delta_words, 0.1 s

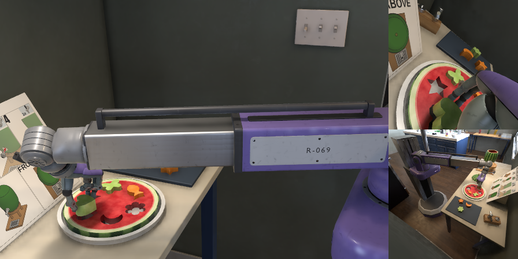R -286 568 837, -1 100 0, 44 1 90, 45, tips 15 16 122, 23 77 123, 6 75 123, -8 29 67, -17 31 59. Base. Camera 638, -1 42 91, 100 2 0

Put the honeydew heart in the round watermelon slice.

R down 7 away 1 tipaway 0 close 15t500508499i501496500m500496499r500500499l501500501 B500500500
